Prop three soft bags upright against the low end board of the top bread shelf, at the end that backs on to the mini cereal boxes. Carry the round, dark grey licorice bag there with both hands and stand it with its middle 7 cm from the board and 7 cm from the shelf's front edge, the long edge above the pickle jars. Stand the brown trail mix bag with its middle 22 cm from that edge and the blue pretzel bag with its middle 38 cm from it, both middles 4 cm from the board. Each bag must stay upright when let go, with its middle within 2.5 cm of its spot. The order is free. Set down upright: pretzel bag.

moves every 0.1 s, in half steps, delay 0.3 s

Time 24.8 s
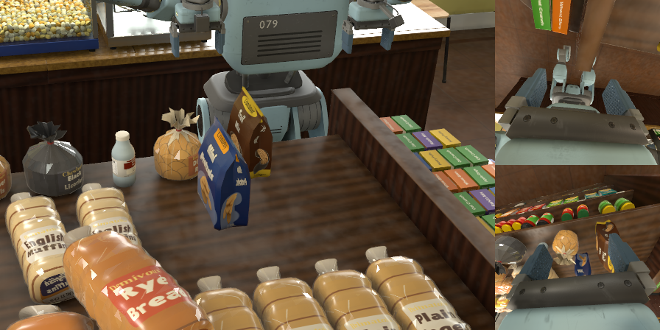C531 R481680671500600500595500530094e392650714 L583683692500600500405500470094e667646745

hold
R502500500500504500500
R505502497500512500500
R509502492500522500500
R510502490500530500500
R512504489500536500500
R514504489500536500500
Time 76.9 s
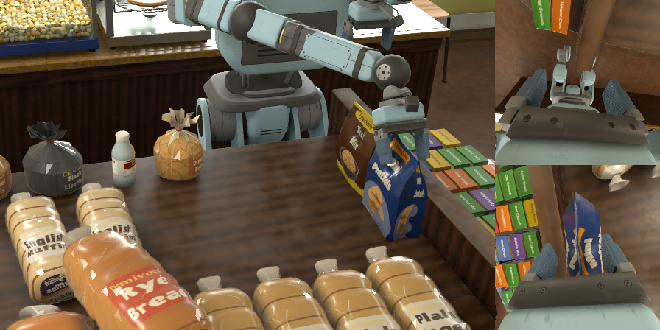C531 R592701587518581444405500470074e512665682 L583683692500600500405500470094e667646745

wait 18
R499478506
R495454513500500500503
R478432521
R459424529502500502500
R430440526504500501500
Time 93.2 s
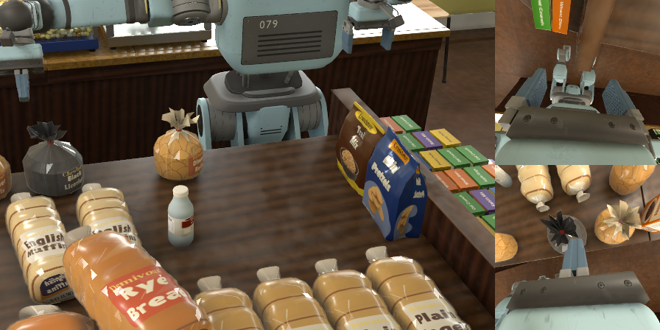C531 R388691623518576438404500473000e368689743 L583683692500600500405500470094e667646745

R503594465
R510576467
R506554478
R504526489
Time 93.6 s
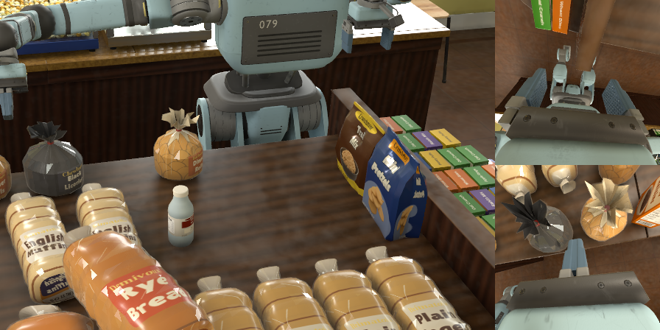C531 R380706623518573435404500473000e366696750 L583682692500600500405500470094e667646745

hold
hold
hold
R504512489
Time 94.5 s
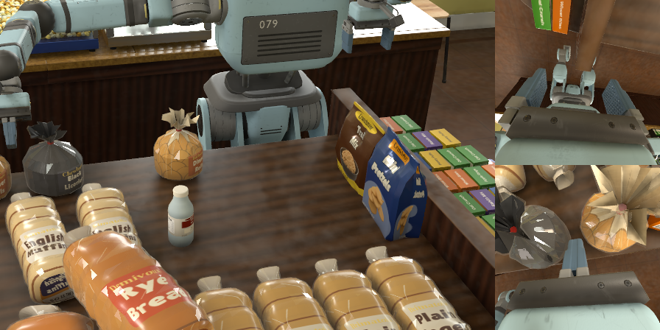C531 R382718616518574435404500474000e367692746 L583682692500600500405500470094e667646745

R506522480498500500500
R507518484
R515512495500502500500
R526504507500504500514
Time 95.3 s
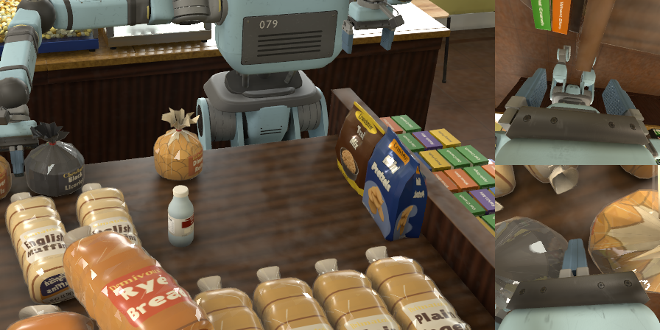C531 R388730607517573434403500475000e370686737 L583683692500600500405500470094e667646745

R539500533504532501500
R537500533504534499500
R537500529504534499500
R538500527502534500500
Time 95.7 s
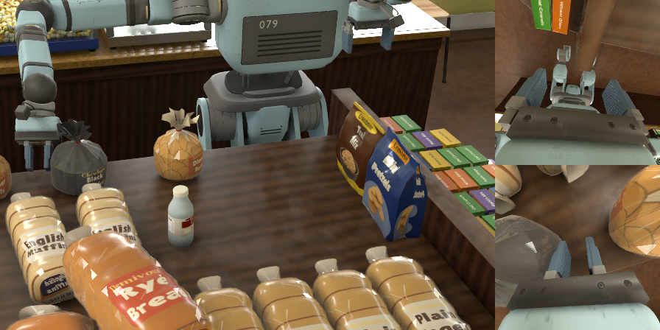C531 R398729614505574433400500493028e369688741 L583683692500600500405500470094e667646745

R540500525502534500500
R537500523504534497500
R539500521504534497500
R538500519502532500500
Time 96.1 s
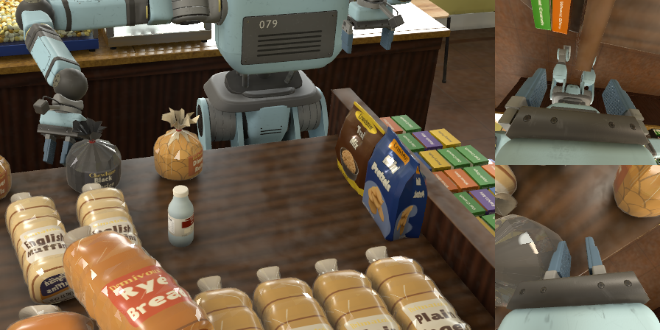C531 R406729621488576436402500519028e369688740 L583682692500600500405500470094e667646745

R535500511502526500500
R528500507502520500500
R515500503502510500500
hold
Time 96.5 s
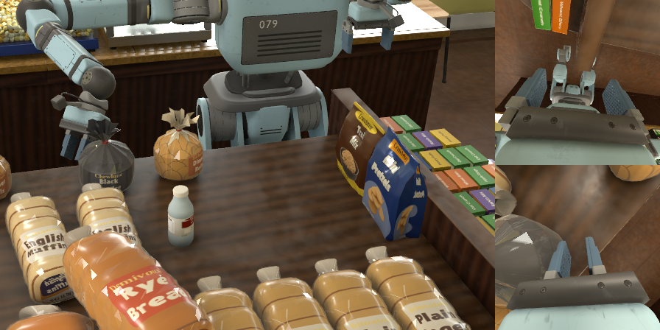C531 R414729625472577442410500543028e371685735 L583682692500600500405500470094e667646745

hold
hold
R502500500
R506500499500502500500
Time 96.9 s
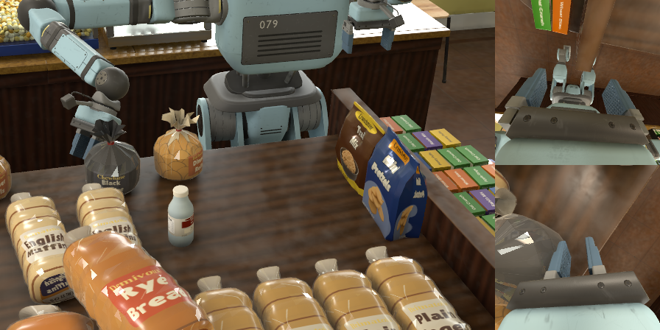C531 R418729626467577446414500551028e373683731 L583683692500600500405500470094e667646745

R515500495502506500500
R527500491502508498500
R537500480502506498500
R542500467
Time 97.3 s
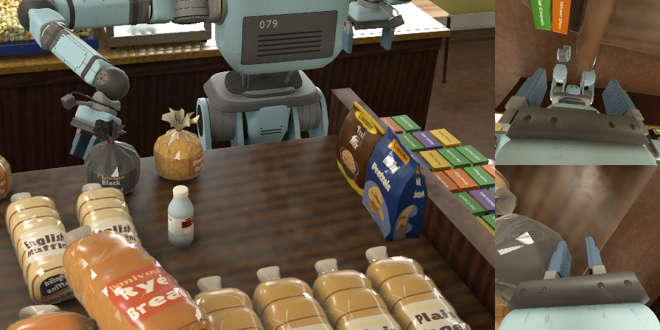C531 R418729626467577446414500552028e373683730 L583683692500600500405500470094e667646745

R542500457502492500500
R539500451502482500497
R539500449500474500500
R541500449498470500494
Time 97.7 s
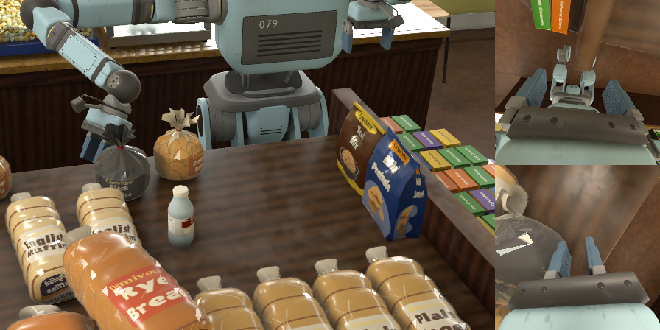C531 R426729622466579448417500555028e378678722 L583682692500600500405500470094e667646745

R541500451500468500500e521486473
R541498453500466498500e523484473
R542498455498466498500
R541498459498466500500
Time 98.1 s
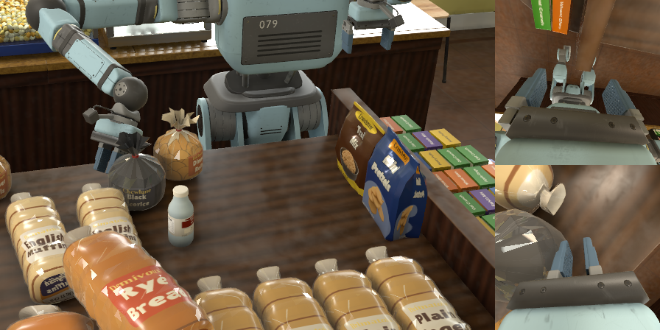C531 R435730611475579444408500539022e384676713 L583682692500600500405500470094e667646745

R538500464500466500500
R536500468500466500500
R537500470500466500500
R535500472500468500500
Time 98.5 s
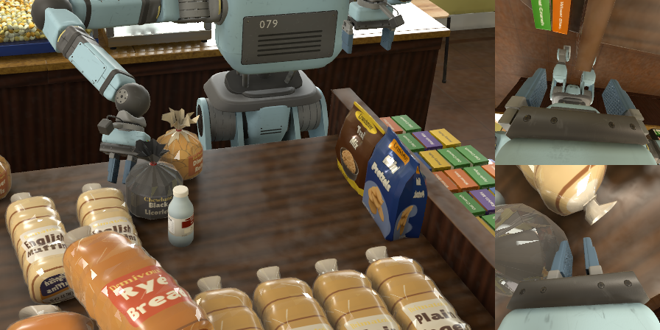C531 R444729601491579439401500514022e389673708 L583683692500600500405500470094e667646745

R529500480500474500500
R520498486500482498500
R511498494
R504500499498498500500
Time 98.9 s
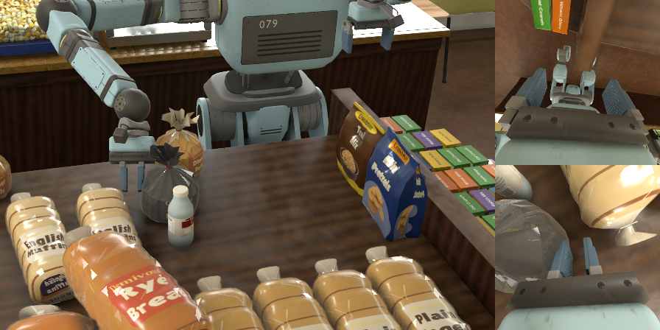C531 R452729594507579439401500489022e393673703 L583683692500600500405500470094e667646745

hold
R498500500500500500500
hold
R500500500
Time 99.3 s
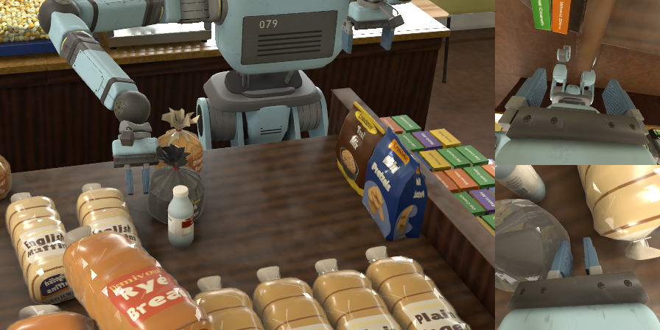C531 R454729592512579439402500481022e394673702 L583683692500600500405500470094e667646745

R502500498500498500492
R500494490500494500500
R498488482500492500500e507494494
R500488478500492500500e514488489
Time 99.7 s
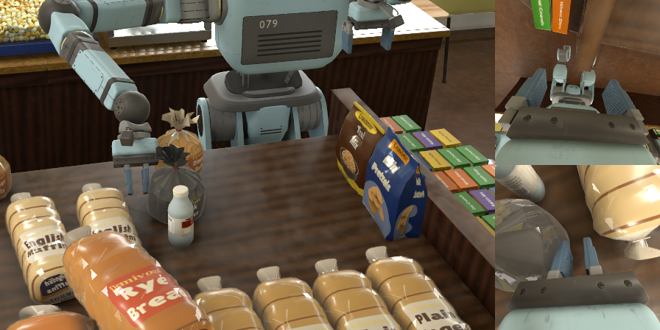C531 R454729592512579439402500481022e394674702 L583683692500600500405500470094e667646745

R505490473500492500500e517496484
R507492472500492500500e519500482
R508496478500492500507
R518498488500492500500
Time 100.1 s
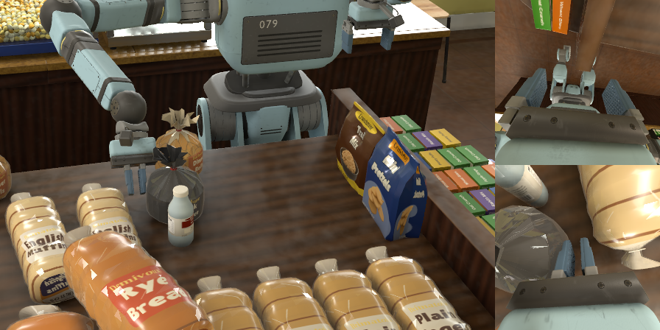C531 R454728589515579440403500475014e396672700 L583683692500600500405500470094e667646745

R530498496502492502522
R540500498507484503500
R548500494511474506514
R552504494516474507500
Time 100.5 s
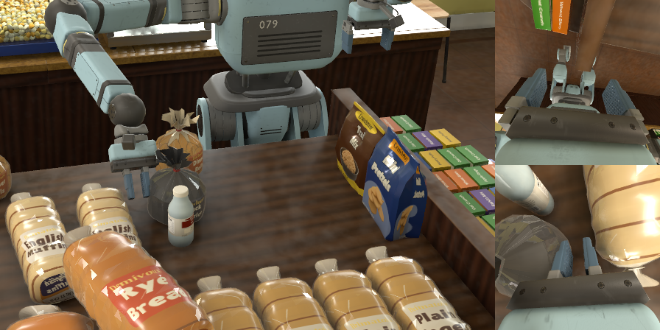C531 R457727584519579441405500469021e400672697 L583683692500600500405500470094e667646745

R555506497516476507500
R552506504514476507500
R551504508512478508500
R553504510507480507500
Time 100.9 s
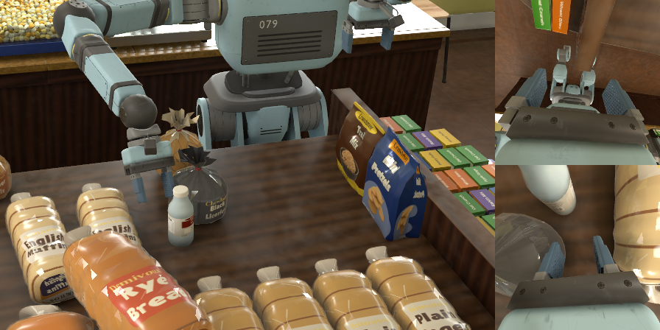C531 R466727583524584452411500455049e406673691 L583682692500600500405500470094e667646745

R553504512505482505500
R547502521502490502500e515488493
R542502528502496500500e506486499
R539500533
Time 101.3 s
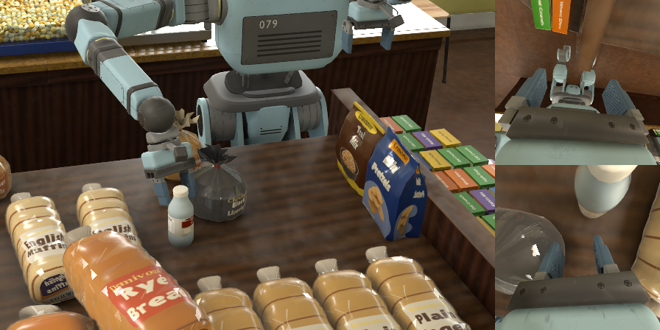C531 R478728584527589464420500440050e414673686 L583682692500600500405500470094e667646745

R539500531
R534502526
R524502520
R512500510
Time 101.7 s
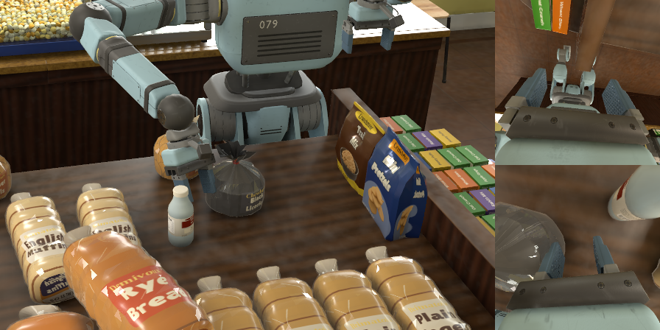C531 R488728590528590467423500436049e416671685 L583683692500600500405500470094e667646745

hold
hold
hold
hold
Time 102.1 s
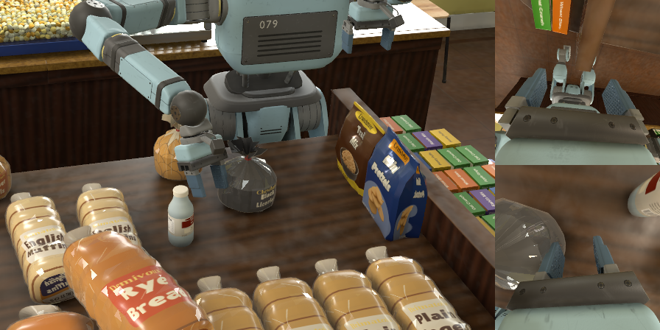C531 R493728594528590466423500436050e417670685 L583683692500600500405500470094e667646745

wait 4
R502502502
L498500500500500502500
L490500500501498506500
R500500500 L477500498504494511500e495500495
L463500497508490519500e490500492
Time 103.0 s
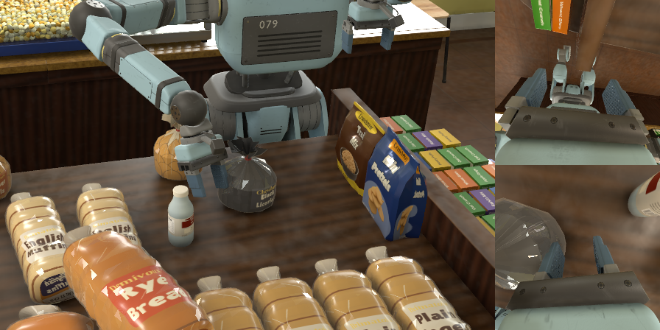C531 R493728594528590467423500436050e417670685 L583683692500600500405500470094e667646745

L446496497509486527500e487504488
L434492495513480534500e487508484
L421484494519476541500e484508483
L411476492524470548500e482510481
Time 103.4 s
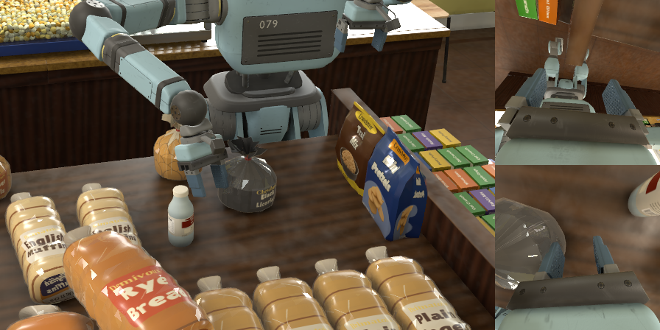C531 R493728594528590467423500436050e417670685 L576682692488599504407491464094e666647744

L402464487529464553500e479514478
L396450480536460558500e477516476
L394436472545454560500e472518473
L398422461552450563500e472522473
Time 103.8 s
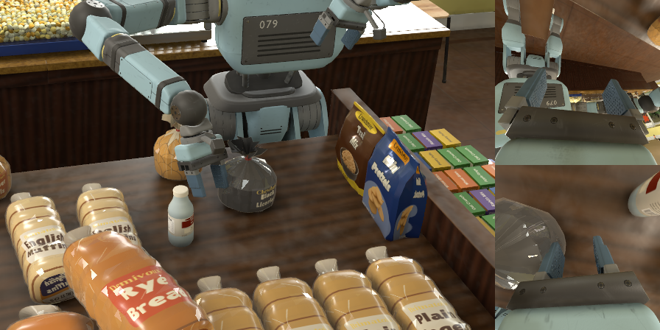C531 R493728594528590467423500436050e417670685 L558678690455588513424470443094e662648740

L405410446560446565500e468522472
L418406429570446565500e466522472
L433404412579444568500e463524471
L452410393587444566500e464528473
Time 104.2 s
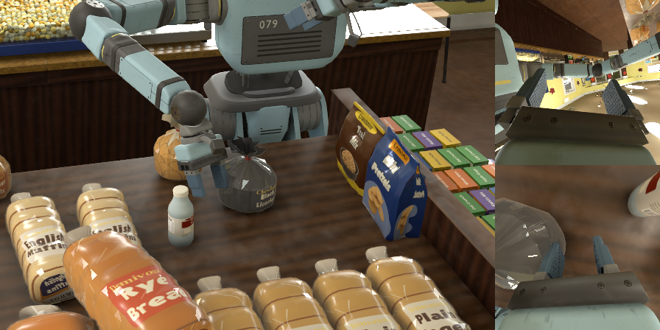C531 R493728594528590467423500436050e417670685 L535663683416553515465470411094e656652734

L471422379593444567500e460530471
L488440370599446566500e460530473
L503466365603450565500e458532474
L516494366605452564500e458532476
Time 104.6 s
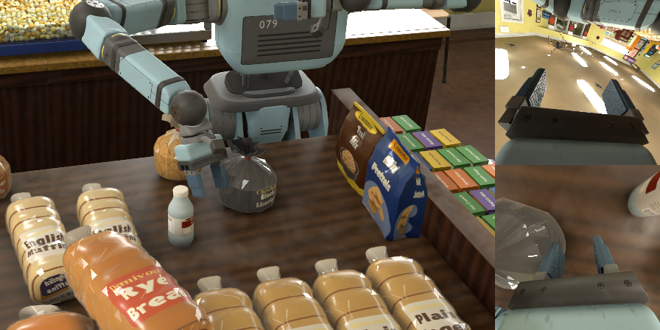C531 R493728594528590467423500436050e417670685 L522642662400503492509526404094e647656728

L523522371609454564500
L525548383608458562500
L525572401605460556500
L519590423602462553500e458530484
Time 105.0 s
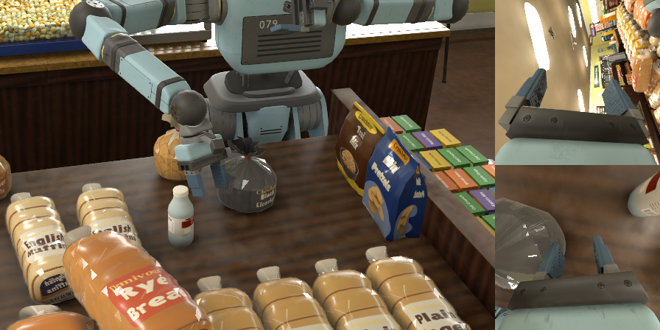C531 R493728594528590467423500436050e417670685 L523637633417481447506591458094e637662722

L512600447598464550500
L505604466593468544500
L501602484585472538500e465520491
L494596499578476531500e468512494
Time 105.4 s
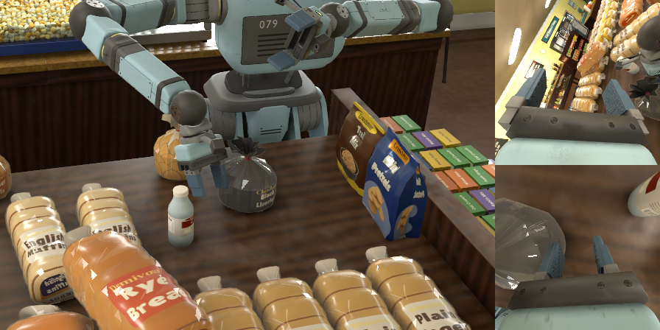C531 R493728594528590467423500436050e416670685 L527654613441506420467589532094e628667718

L488584513571478527500e468514492
L486572519564482522500e473514495
L486558521555486518500e477510498
L488548521544488514500e481510498
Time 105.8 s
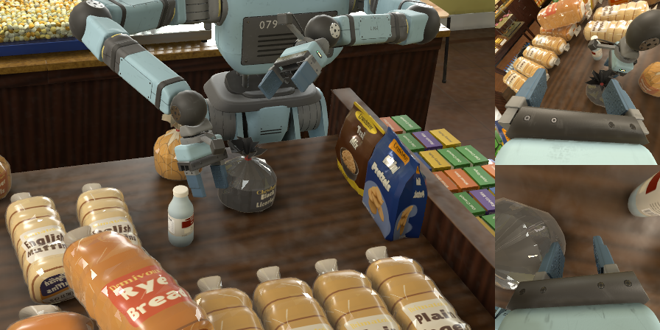C531 R493728594528590467423500436050e416670685 L526676610451543424437542565094e620674715

L489534518533492510500
L493522516524494505500
L498512509513496504500
hold
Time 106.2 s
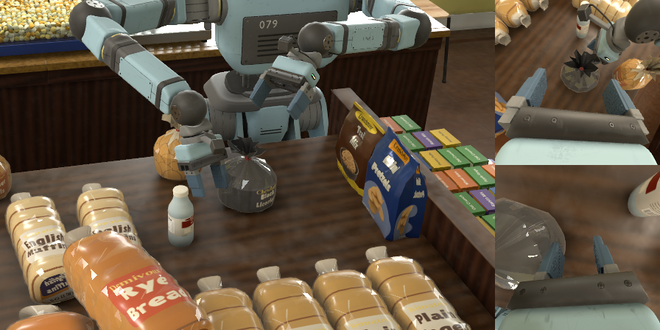C531 R493728594528590467423500436050e417670685 L523688615451563440426507567094e614677714

hold
L500500500
hold
hold
hold
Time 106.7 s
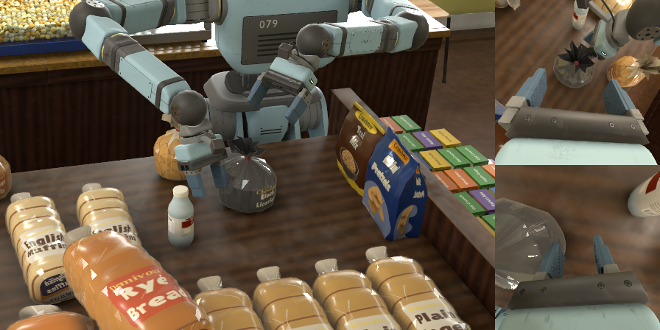C531 R493728594528590467423500436050e416670685 L523690617451567444425500566094e613678714

hold
R493482493
R485458487500496500500 L500500498
R490428490500486500500
R498406498500478500500 L498502498
R502398502500474500500 L498502498
R505404503500470502500e511472502 L497502496
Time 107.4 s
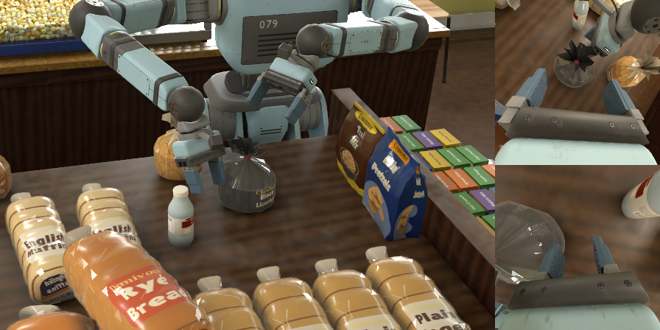C531 R491723593529590467424500435050e416669686 L523690616451567444425500566094e613678714

R507434503500466502500e516478497 L497502496
R513462504500464500505 L495502497
R515482503500464500500 L495504495
R515488505500464500509 L494504493
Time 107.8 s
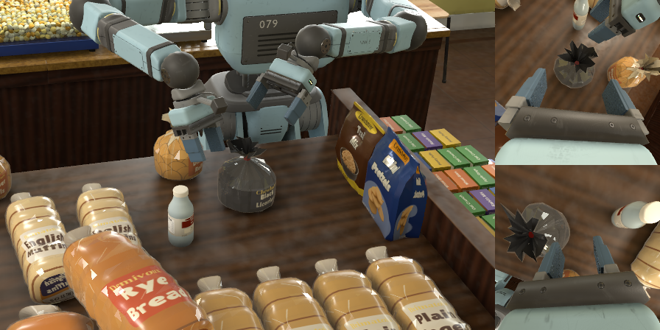C531 R491702593534590473438500421050e417664686 L522691616451567444425500566094e612678714

R515492505500464500500 L497502495
R516494507500464500505 L497502496
R516496507500464500500 L495504495
R515498505500464500505 L494504493
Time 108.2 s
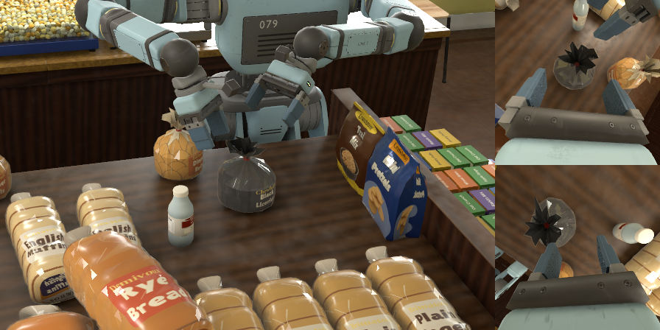C531 R494696594540590484463500407060e421663685 L521691615451567444425500566094e610678714

R515500505500464500500 L494504493
R514500507500462502504 L494504493
R516500507500462502500 L495502495
R516498507500464500505 L495502495
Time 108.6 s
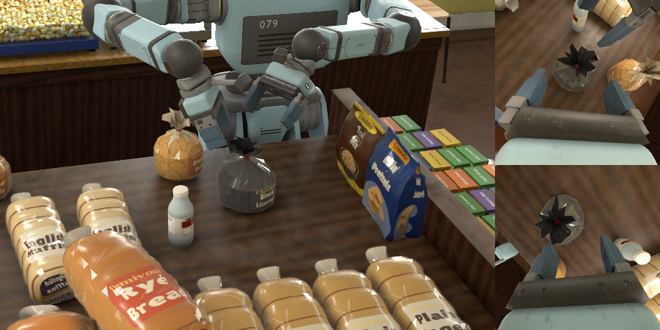C531 R498695595543590495490500400070e426665682 L520692614451567444425500566094e608679714

R516500507500464500500 L495502495
R513500505500464500505 L495504495
R513500505500464500500 L495504495
R513500505500464500505 L495502495
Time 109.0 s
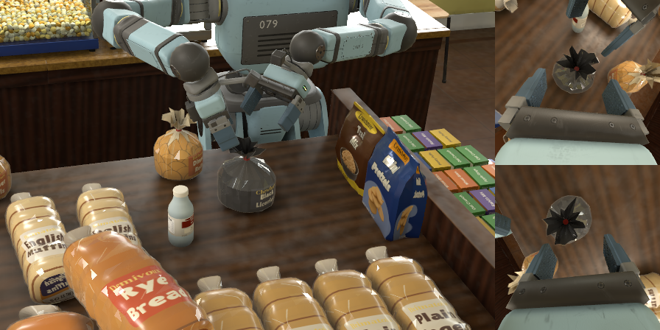C531 R501695597542590508519500402079e432666679 L519693612451567444425500566094e605679714

R514500507500464502500 L497502495
R514500507500464502505e537494492 L497502496
R513500505500464500500 L497502496
R513500505500466500500 L497502496
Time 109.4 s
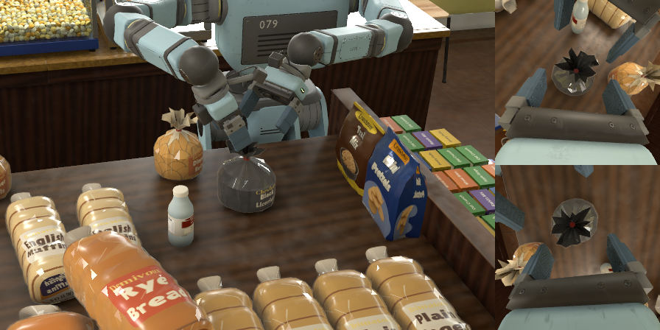C531 R504695598538590519546500411089e439667676 L518693611451567444425500566094e603680714

R511500504500472500500 L497502496
R507500503500480500500
R502500502500490500500 L498500498
hold
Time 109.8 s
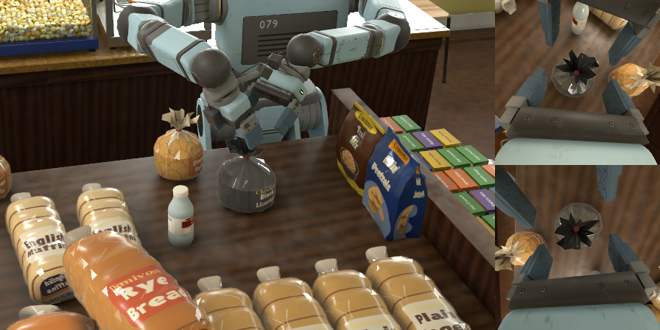C531 R507695600531591529569500427094e447667674 L517694610451567444425500566094e601680714

hold
hold
R502522502 L497522496
R503546504 L495542495
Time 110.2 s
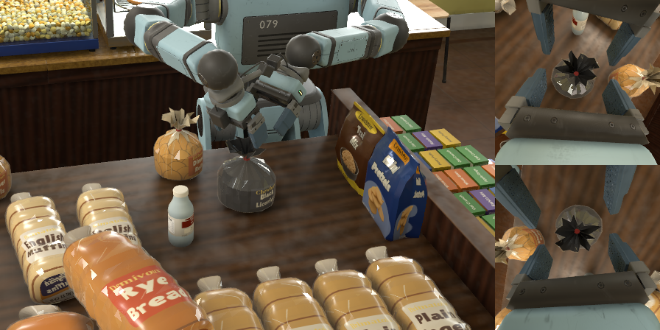C531 R508695600528590532575500434094e450667674 L517694610451567444425500566094e600680714

R501562504 L491558494e494524499
R501566504 L490564492e489526498
R501554504 L491552494
R501534504 L493534497
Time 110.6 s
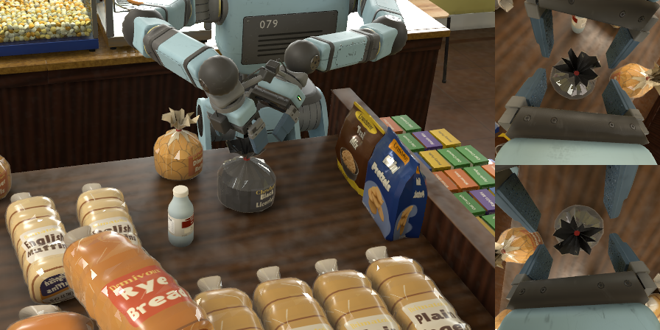C531 R508700601528591532575500434094e449669674 L516698610451567444425500566094e599682714

R501518504 L498516500
hold
hold
R500500500500500502497 L500500500500500500497
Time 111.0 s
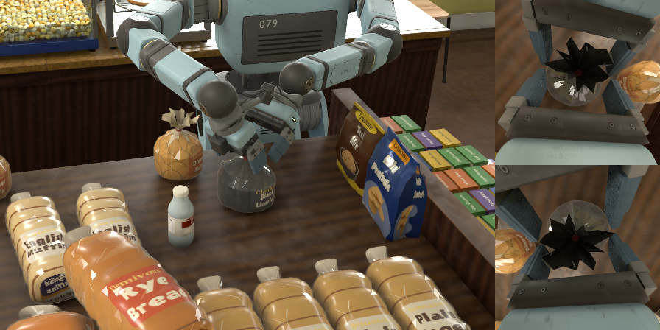C531 R509711601528590532575500434094e446674673 L514710608451567444425500566094e597688714

hold
hold
R500498500500500500497 L500500500500500500497
hold
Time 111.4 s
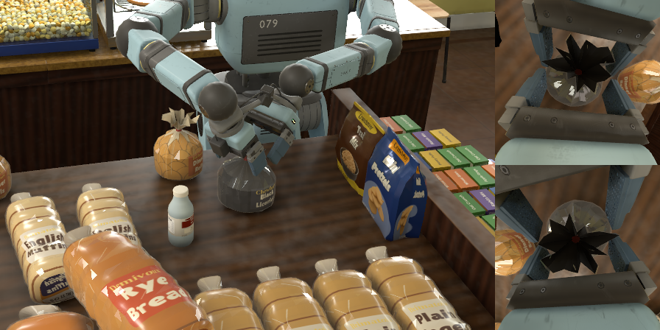C531 R509712602528591532575500434094e446674673 L514710608451567444425500566094e597688714

R500500500500500498497 L500500500500500500497
hold
R500500500500500500497 L500500500500500500497
hold
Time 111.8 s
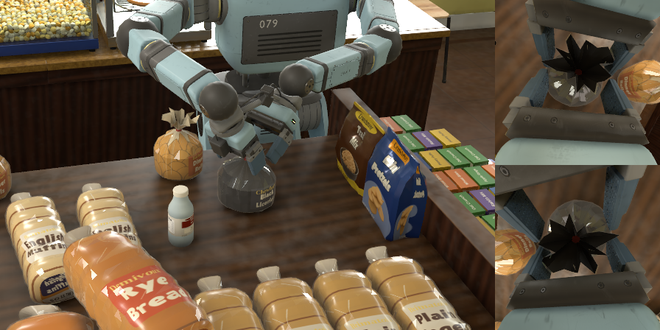C531 R509712602528591532575501434088e446674673 L514710608451567444425500566088e597688714

R500500500500500500497 L500500500500500500497
hold
R500500500500500500497 L500500500500500500497
hold
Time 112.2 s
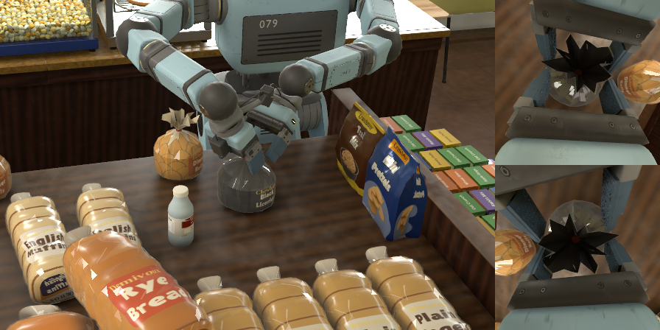C531 R509712602528591532575500434082e446674673 L514710608451567444425500566082e597688714

R500500500500500500497 L500500500500500500497
hold
R500500500500500500497 L500500500500500500497
hold
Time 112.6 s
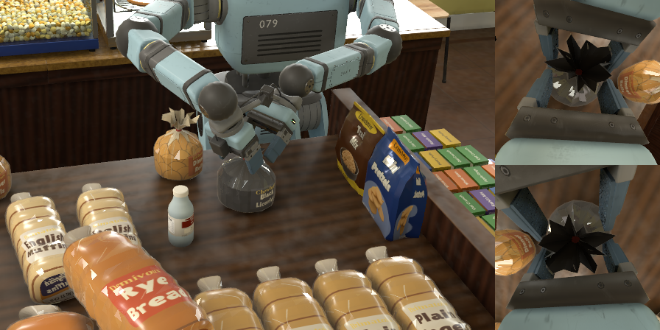C531 R509712602528591532575500434076e446674673 L514710608451567444425500566076e597688714

R500500500500500500497 L500500500500500500497
hold
R500500500500500500497 L500500500500500500497
hold
